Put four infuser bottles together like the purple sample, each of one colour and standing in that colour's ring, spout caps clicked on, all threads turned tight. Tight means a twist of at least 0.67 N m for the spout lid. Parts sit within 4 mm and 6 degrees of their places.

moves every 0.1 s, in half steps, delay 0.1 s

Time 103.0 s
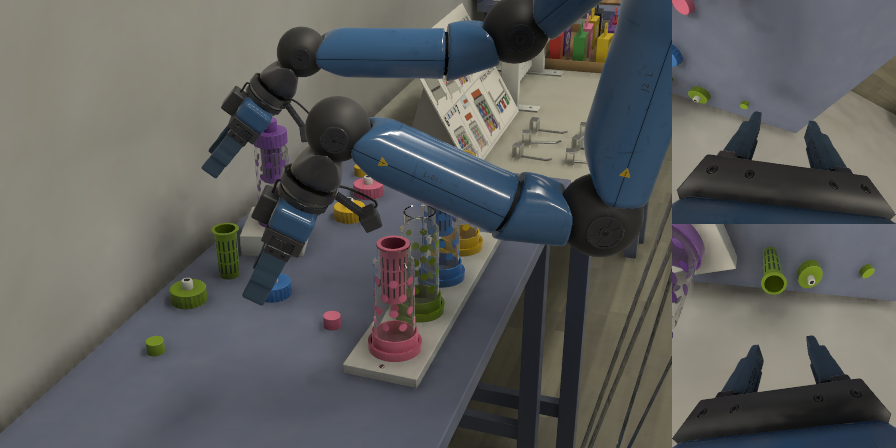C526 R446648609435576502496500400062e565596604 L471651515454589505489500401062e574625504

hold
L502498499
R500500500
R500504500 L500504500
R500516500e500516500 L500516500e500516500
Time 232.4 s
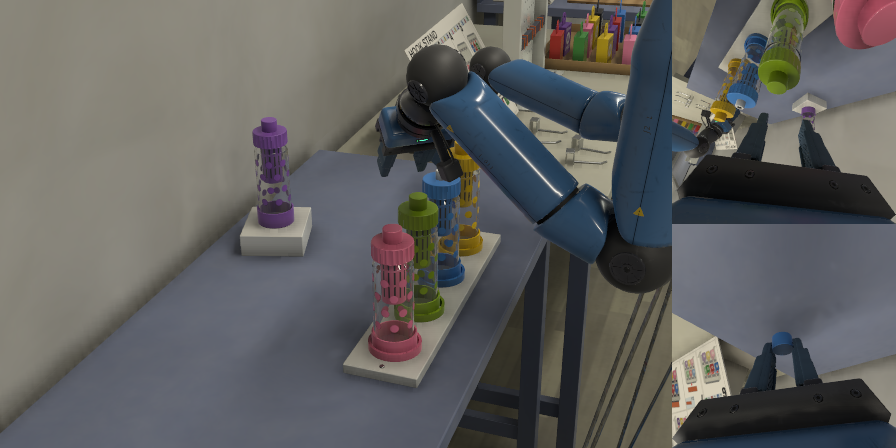C526 R544681684466589532432500427026e622637611 L517638574480577560405500468044e585638505

R467448418500478500500 L459532511497466499500
R471450417498478501500 L459534511497466499500
R471450417498476501500 L460536513495466498500
R472450416498476501500 L460534513497466497500
R476450414500476500500 L459534511497466499500
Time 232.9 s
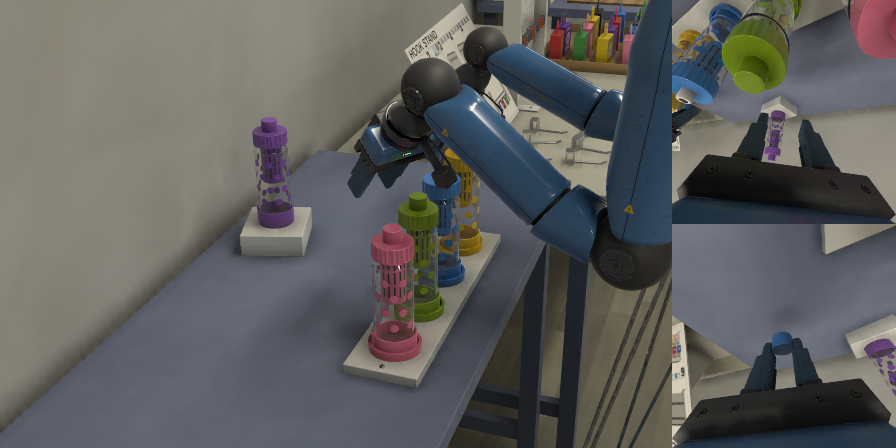C526 R536666661460589524449500414026e624638606 L506647578464580548420500440044e584638507

R480450413500476500500 L459536511497466497500
R482450414498476501500 L464532511497470497500
R486450412498476501500 L479518507497482499500
R489450413499478498500 L494504501
R491450413499478498500
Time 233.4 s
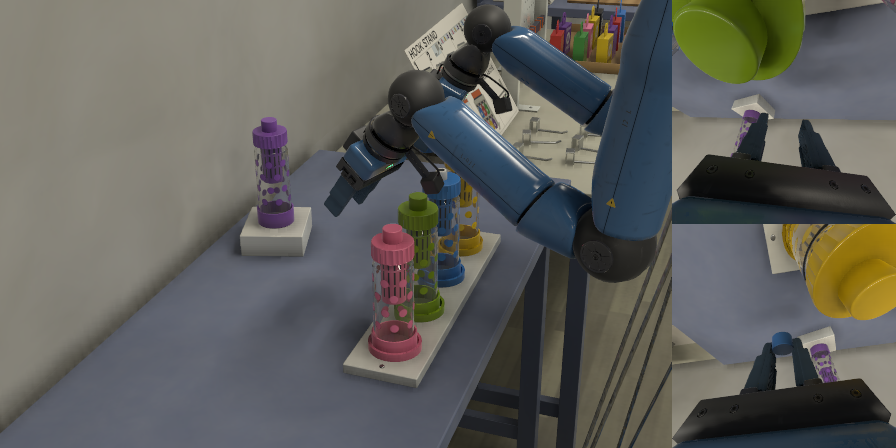C526 R532654639456588515468500405026e625638604 L498654580456581538435500424044e580637510

R492450412498476501500
R496458410498476501500
R500468409500476500500
R503472405500476500500
R508472403498474501500
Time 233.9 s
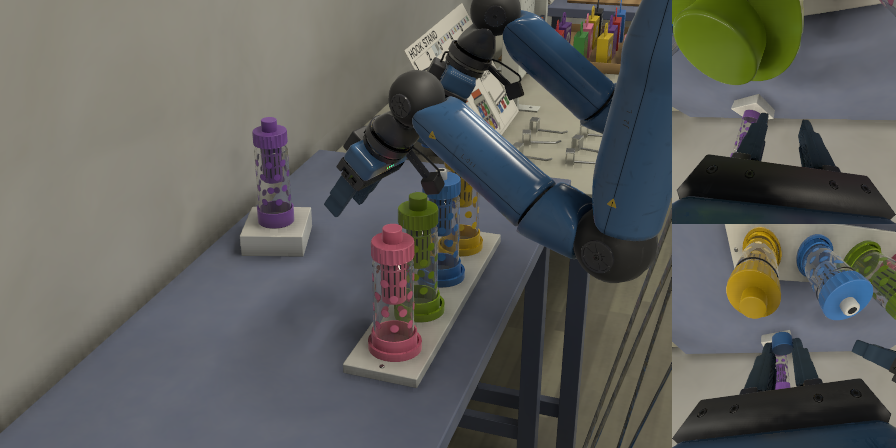C526 R532642612454589505491501400026e623638602 L499654580456581538435500424044e580637510

R510476402497474499500 L500500500
R511482410499476498500
R507498445500486500500
R502514480
R499514498
